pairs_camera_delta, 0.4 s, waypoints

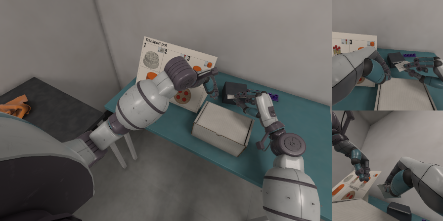R 314 -57 685, -47 -35 81, 8 -93 -35, 0, tips 22 47 152, 25 64 154, 9 55 82. L 211 -69 681, 56 63 55, -22 75 -63, 0, tips 21 -50 153, 26 -67 155, 9 -54 85. Base. Head 29 50. Camera 674, 0 -64 -77

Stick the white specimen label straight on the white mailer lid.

R: position x=-58 y=+58 z=-62 rotation rx=+6.3 ry=-2.5 rz=+15.0 thumb thumb_x=+1 thumb_y=+6 thumb_z=-2 index index_x=+1 index_y=-6 index_z=-2 middle middle_x=+0 middle_y=+1 middle_z=-3 | L: position x=+0 y=+0 z=+0 rotation rx=+0.0 ry=-0.1 rz=+0.0 thumb thumb_x=+0 thumb_y=-3 thumb_z=-1 index index_x=+0 index_y=+3 index_z=-1 middle middle_x=+0 middle_y=+0 middle_z=+0 | base forward=+0 left=+0 turn_left=+0.0
